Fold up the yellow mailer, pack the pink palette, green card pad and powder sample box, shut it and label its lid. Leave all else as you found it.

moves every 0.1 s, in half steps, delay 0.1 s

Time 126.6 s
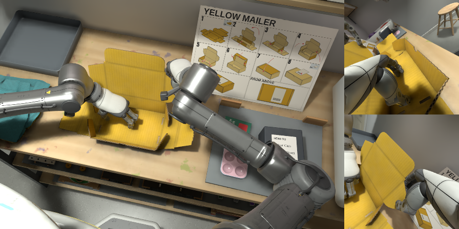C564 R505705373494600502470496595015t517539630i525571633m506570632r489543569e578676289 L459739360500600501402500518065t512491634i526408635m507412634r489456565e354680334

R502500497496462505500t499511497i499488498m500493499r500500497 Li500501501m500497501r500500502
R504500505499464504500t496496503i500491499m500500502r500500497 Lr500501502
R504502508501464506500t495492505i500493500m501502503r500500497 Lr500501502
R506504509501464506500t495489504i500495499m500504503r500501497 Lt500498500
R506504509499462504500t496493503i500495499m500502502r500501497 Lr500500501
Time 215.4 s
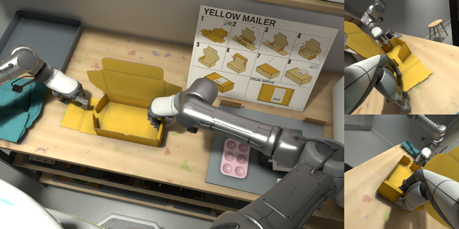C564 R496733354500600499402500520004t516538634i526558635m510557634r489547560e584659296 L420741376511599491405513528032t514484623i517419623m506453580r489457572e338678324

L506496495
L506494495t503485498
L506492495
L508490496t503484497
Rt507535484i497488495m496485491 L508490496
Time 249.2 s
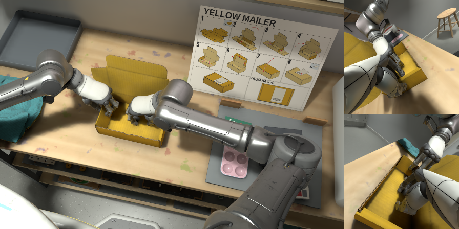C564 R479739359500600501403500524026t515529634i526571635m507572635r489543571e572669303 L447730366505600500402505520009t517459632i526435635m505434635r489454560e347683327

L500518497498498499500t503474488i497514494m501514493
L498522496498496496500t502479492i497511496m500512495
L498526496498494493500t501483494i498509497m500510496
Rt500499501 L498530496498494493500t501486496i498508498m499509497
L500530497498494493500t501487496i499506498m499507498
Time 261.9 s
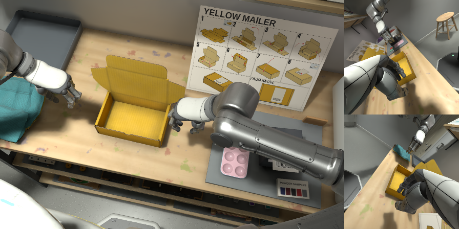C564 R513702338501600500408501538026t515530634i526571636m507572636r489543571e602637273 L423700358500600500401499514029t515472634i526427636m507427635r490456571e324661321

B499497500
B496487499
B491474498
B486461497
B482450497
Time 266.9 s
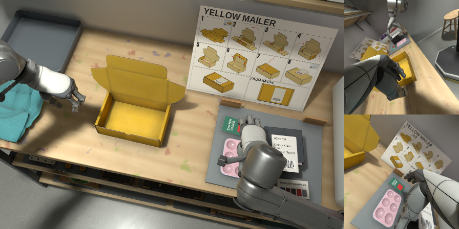C564 R553715327500600500521500598104t507473625i525630624m507630624r489631620e620683253 L426701355500600500400500505029t515472634i526427636m507427635r490456571e354646287

R499570492
R500544490
hold
R501500498500500500500
hold
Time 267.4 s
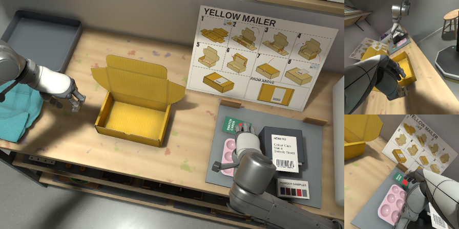C564 R553725326500600500521500598104t507472625i525630624m507630624r489631620e619687249 L426701355500600500400500505029t515472634i526427636m507427635r490456571e354646287

hold
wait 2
R501498498 L502496497
L504496498
hold
hold
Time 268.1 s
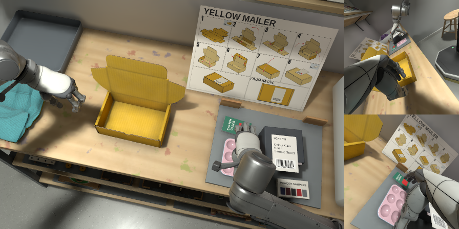C564 R553725326500600500521500598104t507472625i525630624m507630624r489631620e619687249 L427701355500600500400500505029t515472634i526427636m507427635r490456571e354646287

R503518500
R503536500
R502546497
R502542497e494510491
R502538497500502500500e496508492
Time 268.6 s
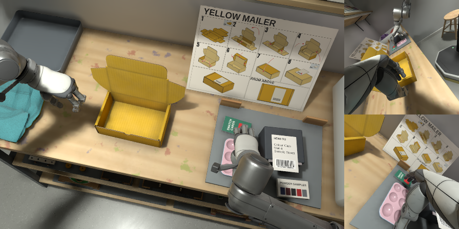C564 R553731326500600500521500598104t507472625i525630624m507630624r489631620e618689247 L427701355500600500400500505029t515472634i526427636m507427635r490456571e354646287

R503530500e496506495
R502518501
R504506505502500501500
R504502508
R504502508
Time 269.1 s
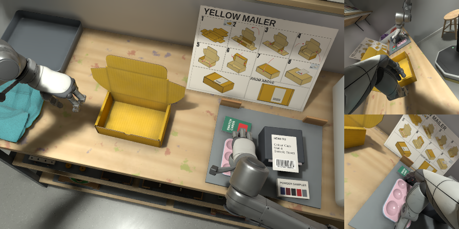C564 R553738327500600500522500598104t507472625i525630624m507630624r489631620e617690246 L427701355500600500400500505029t515472634i526427636m507427635r490456571e354646287

hold
hold
Rm500500499
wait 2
Rt500502501i500498502m500499502r500499501
Rt501506502i500494504m500495504r500496504
Rt501510503i500491506m500492506r500492506
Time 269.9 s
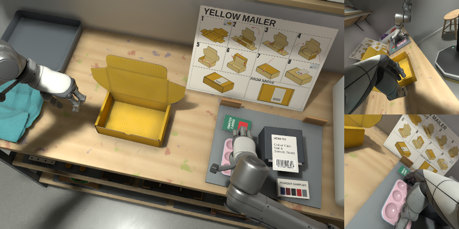C564 R553738328500600500522500598104t507472625i525629624m507630624r489630620e617690246 L427701355500600500400500505029t515472634i526427636m507427635r490456571e354646287

Rt501511505i500490507m500490507r500490507
Rt501511506i500489507m500489507r500489507
Rt501505503i500491505m500489505r500489506
Rt499496498i500493502m500499500r500498501
Rt499507501i500491502m500499498r500498501
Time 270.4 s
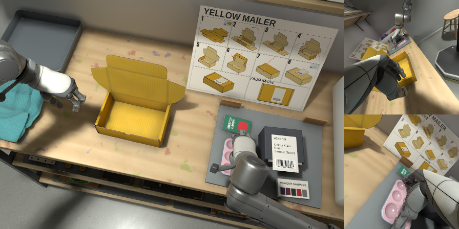C564 R553737329500600501522499598104t508480629i525618633m507616634r489617630e617690246 L427701355500600500400500505029t515472634i526427636m507427635r490456571e354646287

Rt499521505i499488503m500498499r500498500
Rt500526506i499488502m500494500r500495501
Rt500525506i499487503m500492502r500496501
Rt501529505i499481505m500489504
R501500498t501528505
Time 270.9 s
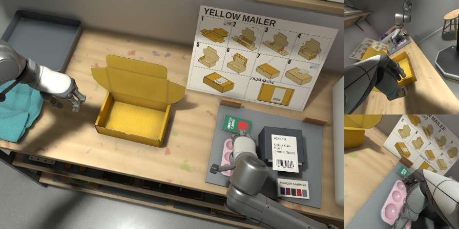C564 R553738328500600501522499598104t508481629i525617633m507615632r489617629e617690246 L427701355500600500400500505029t515472634i526427636m507427635r490456571e354646287

Rt501527504
Rt500527504m499488502r500494502
Rt500526504
Rt500526504i499479506r500493502
Rt500526504
Rt500526504
R502498497t500526504
R502478497t500526504r500493502
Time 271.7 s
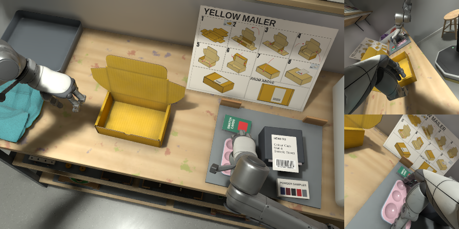C564 R553737328500600501522499598104t508483630i525618633m507616634r489618630e617690246 L427701355500600500400500505029t515472634i526427636m507427635r490456571e354646287

R501452498t500526504
R501422498t500526503
R500404497t500526503i499480505e514468535
R490402500t500526503r501493502e507466548
R479416504498494499500t500525503i499479506
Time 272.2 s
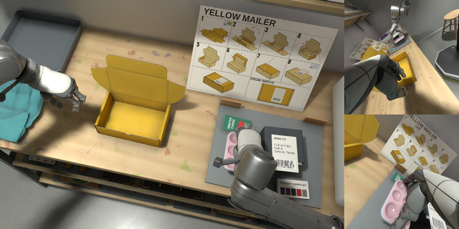C564 R553718329500600501522499598104t508485630i525620632m507617635r489616630e619684253 L427701355500600500400500505029t515472634i526427636m507427635r490456571e354646287

R463442510498482499500t500524503i499477506m499486501
R452464514500468500500t500524503
R440482517500462500500t500524503m499485501
R434492518500460500500t500524503
R430496520500462500500t500524503r500495501
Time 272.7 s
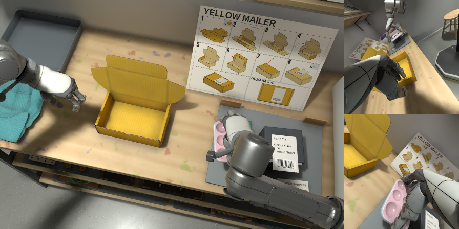C564 R539710333501600500496500600104t508484630i525619632m507617634r489615631e616680264 L427701355500600500400500505029t515472634i526427636m507427635r490456571e354646287

R430496520500462503500t500525503e478484546
R430496520500462503500t500525503
R430498520502460501500t500525503m498486501r500496501
R429498522502460501500t500525503
R429498522500460503500t500525503
